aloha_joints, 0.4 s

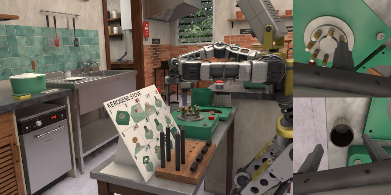R joints 107 13 -125 56 -58 76 106, 575 -129 898, 0 0 -100, -95 -30 0, 83. L joints 91 23 -89 92 91 -91 -85, 450 53 899, 1 0 -100, 43 -90 1, 0. Torso joints 339. Base. Camera 35 1324 1207, 44 -87 -20, -90 -44 -4
[1.597, 0.393, -1.560, 1.612, 1.590, -1.584, -1.481, 0.00, 1.862, 0.222, -2.176, 0.974, -1.017, 1.324, 1.857, 0.75, 0.339, 0.000, 0.000, 0.000]

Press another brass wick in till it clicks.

[1.611, 0.401, -1.557, 1.620, 1.609, -1.599, -1.480, 0.00, 1.869, 0.222, -2.174, 0.976, -1.016, 1.330, 1.858, 0.75, 0.335, 0.000, 0.000, 0.000]
